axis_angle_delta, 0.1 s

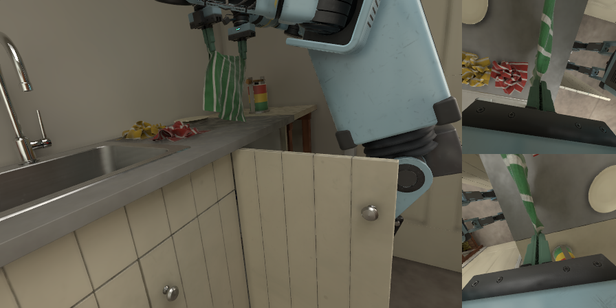R 473 -141 1187, 1 5 -100, 100 -4 1, 3. L 463 95 1207, -1 -10 -99, -100 3 1, 2. Base. Camera -90 838 1064, 56 -79 -26, -83 -55 -12

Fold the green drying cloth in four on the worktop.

right position: -0.3 -1.0 1.3; rotation: -0.86 0.51 0.03 0.4; gripper: 0.0
left position: 0.9 0.0 0.7; rotation: 0.27 -0.82 0.51 0.1; gripper: 0.0
base: 0.0 0.0 0.0
